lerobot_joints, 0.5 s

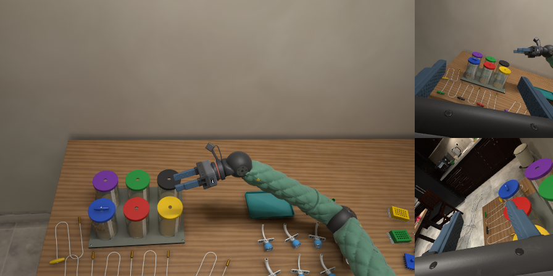R joints 38 56 -18 107 -88 47 8, 845 -365 331, 68 69 -24, 54 -70 -47, 66. L joints 32 42 -6 138 -116 56 14, 651 190 421, 69 -72 -7, -72 -69 4, 110. Torso joints 628. Camera 537 169 1215, 27 -63 -73, -86 -50 11
{"right_j1.pos": 37.7, "right_j2.pos": 55.8, "right_j3.pos": -17.7, "right_j4.pos": 107.3, "right_j5.pos": -87.9, "right_j6.pos": 46.7, "right_j7.pos": 8.4, "right_grip.pos": 60, "left_j1.pos": 32.1, "left_j2.pos": 42.5, "left_j3.pos": -6.4, "left_j4.pos": 138.0, "left_j5.pos": -115.6, "left_j6.pos": 56.3, "left_j7.pos": 14.1, "left_grip.pos": 100, "t1.pos": 627.8}

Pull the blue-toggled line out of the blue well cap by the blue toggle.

{"right_j1.pos": 53.0, "right_j2.pos": 46.7, "right_j3.pos": -33.4, "right_j4.pos": 97.4, "right_j5.pos": -104.6, "right_j6.pos": 56.3, "right_j7.pos": 3.5, "right_grip.pos": 60, "left_j1.pos": 32.1, "left_j2.pos": 42.4, "left_j3.pos": -6.5, "left_j4.pos": 138.1, "left_j5.pos": -115.6, "left_j6.pos": 56.3, "left_j7.pos": 14.1, "left_grip.pos": 100, "t1.pos": 627.7}
